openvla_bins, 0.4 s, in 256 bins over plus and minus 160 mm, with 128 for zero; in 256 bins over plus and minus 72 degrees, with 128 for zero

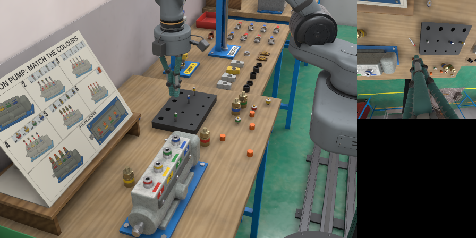R -11 -81 1158, 3 83 56, -40 -51 76, 3. Base. Camera 1512, -3 -83 -56

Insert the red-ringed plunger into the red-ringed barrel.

131 144 140 128 135 133 36 128 128 128
